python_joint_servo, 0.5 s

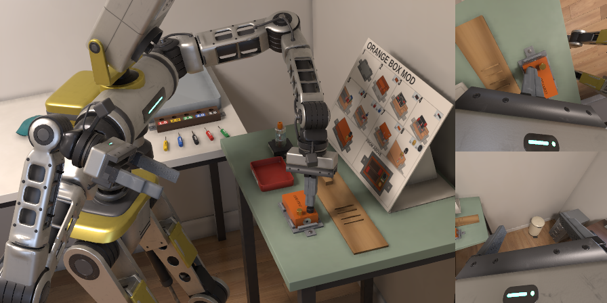R joints 3 67 70 140 -92 99 3, 310 -381 1251, 93 2 -37, 18 -90 39, 110. L joints 99 30 -113 98 -78 59 -29, 444 67 908, -1 -23 -97, -100 3 0, 0. Torso joints 416. Base. Camera 772 -1229 1910, -32 78 -54, 94 32 -9
right.servo_j([0.051, 1.168, 1.225, 2.444, -1.613, 1.722, 0.050])
right.gripper.move(0.110)
left.servo_j([1.728, 0.522, -1.974, 1.711, -1.353, 1.026, -0.504])
left.gripper.move(0.000)
torso.move(0.416)
base.move(0.000, 0.000, 0.000)

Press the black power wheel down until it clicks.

right.servo_j([0.051, 1.169, 1.224, 2.444, -1.613, 1.721, 0.051])
left.servo_j([1.759, 0.358, -2.037, 1.643, -1.403, 1.159, -0.392])
